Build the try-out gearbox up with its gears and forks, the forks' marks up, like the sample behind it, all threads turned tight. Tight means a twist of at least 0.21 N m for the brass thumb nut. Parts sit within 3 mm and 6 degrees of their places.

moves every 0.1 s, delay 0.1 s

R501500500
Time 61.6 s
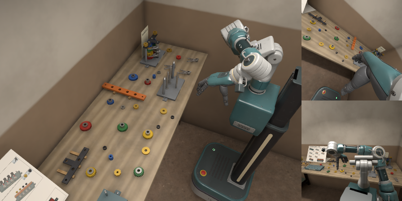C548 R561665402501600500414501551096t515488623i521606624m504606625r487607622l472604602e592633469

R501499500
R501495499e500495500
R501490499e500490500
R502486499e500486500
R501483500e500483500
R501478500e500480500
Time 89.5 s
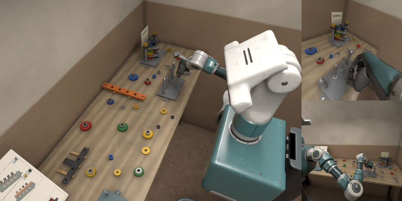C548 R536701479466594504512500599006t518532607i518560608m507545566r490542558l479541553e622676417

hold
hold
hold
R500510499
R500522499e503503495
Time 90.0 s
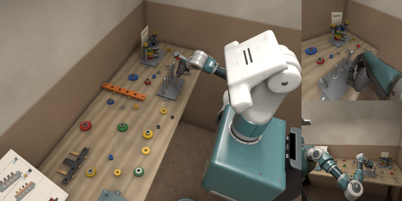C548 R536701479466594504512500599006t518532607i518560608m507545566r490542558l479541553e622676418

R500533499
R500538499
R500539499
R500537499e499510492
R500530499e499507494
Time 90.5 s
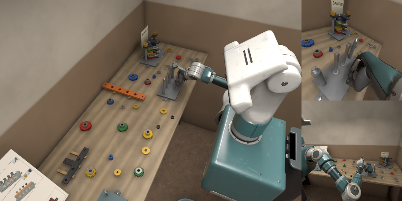C548 R536719479466594504512500599006t518532607i518560608m507545566r490542558l479541553e623680413

R500522499
R500515499
R500511499i501497498
R500506499t500501500i500499500
Rt500499500i500501500
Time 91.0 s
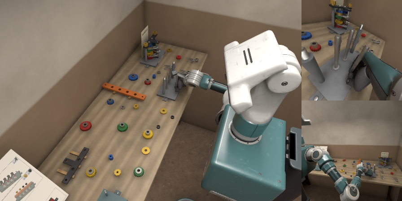C548 R536729479466594504512500599006t518532606i519560608m507545566r490542558l479541553e622683411

Rt500498500
Rt500497501i500502500
Rt500497501i500503500
Rt499495500i499506500m500500501r500500501l500500501
Rt499495500m500499505r500500502l500499504
Rt498495500m500500506
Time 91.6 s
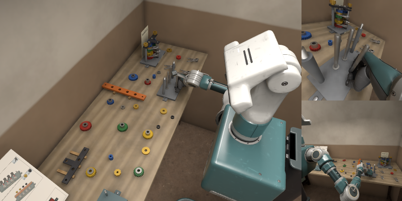C548 R536729479466594504512500599013t518527606i518566608m507545566r490542559l479541553e622684411

Rm500500505r500500502l500500503
Rm500500504r500500502l500500502
Rt499500500i500499499r500499505l501499503
Rt500503499i500496498m500499501r500499504l501499502
Rt500506499i501494498m500500497r500500499l501500498
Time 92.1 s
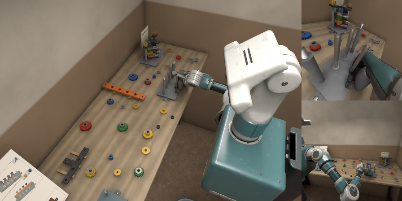C548 R536729479466594504512500599016t517524606i517567607m507544574r490541564l479539559e622684411

Rt501507498i501494498m500500497
Rt500500501i499503501m499500502r500500502l500500501
Ri499505502m499500502r500500502l500500502
Ri499505502m500500502r500500502
Rt500497501m500500501r500499501l500500501
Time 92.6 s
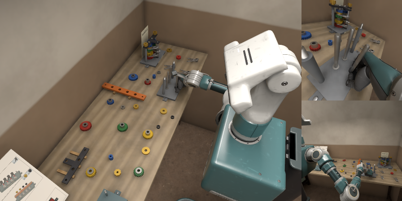C548 R536729479466594504512500599012t517528606i517566607m506544573r490541565l479539559e622684411

hold
Rt500498501
Re497506496
Re494514491
Rt499498501i500501500e491519487
R500492499t499495501i500503500e493512492
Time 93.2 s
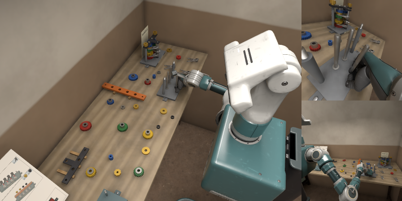C548 R536729479466594504512500599014t518526606i517567608m506543574r490540566l479539559e621686409

R500480499
R500465499t500498500
R500454499t500501499
R500448498
R499447498e500483519
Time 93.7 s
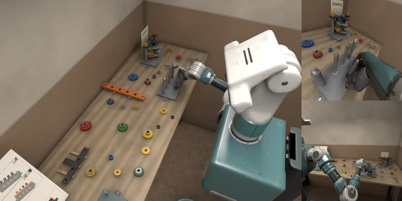C548 R536714479466594504512500599019t517523607i517570608m506543574r490540566l479539559e620687409

R498447498e498482521
R497447497e495482522
R487453491500499499500e490482525
R472464482500498499500e484479529
R458482473500497499500e480477531
